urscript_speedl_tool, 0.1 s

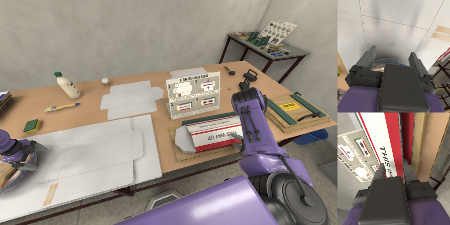R 414 655 327, -30 55 78, 12 83 -54, 50. L -690 612 198, 0 100 0, 25 0 -97, 94. Base. Head -17 50. Camera 1544, 0 77 64, 100 0 0

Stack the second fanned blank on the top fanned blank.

speedl(in_tool([-0.050, -0.046, -0.103, 0.00, 0.00, 0.00]), a=5) # right
rq_move(118) # right
speedl(in_tool([0.000, 0.000, 0.000, 0.00, 0.00, 0.00]), a=5) # left
rq_move(1) # left
set_base([0.000, 0.000, 0.00])
set_head([0.00, 0.00])
